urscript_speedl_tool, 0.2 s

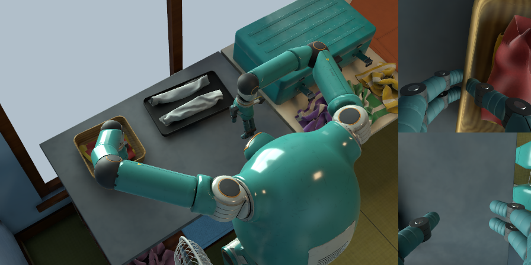R 182 1512 955, -2 100 -7, 52 -5 -85, 60, tips 0 -39 145, 12 38 147, -12 38 147. L -250 1635 850, 4 100 -6, -58 7 81, 0, tips 0 9 145, 12 -7 147, -12 -9 146. Base. Camera 2466, 2 85 52, 100 -2 0

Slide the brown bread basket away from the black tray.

speedl(in_tool([0.000, 0.000, 0.000, 0.00, 0.00, 0.00]), a=5) # right
rq_move(133) # right
set_thumb([0.000, 0.000, 0.000]) # right
set_index([0.000, 0.000, 0.000]) # right
set_middle([0.000, 0.000, 0.000]) # right
speedl(in_tool([0.015, 0.079, -0.002, 0.01, -0.01, 0.05]), a=5) # left
rq_move(254) # left
set_thumb([0.000, 0.000, 0.000]) # left
set_index([0.000, -0.006, 0.003]) # left
set_middle([0.000, 0.000, 0.000]) # left
set_base([0.000, 0.000, 0.00])
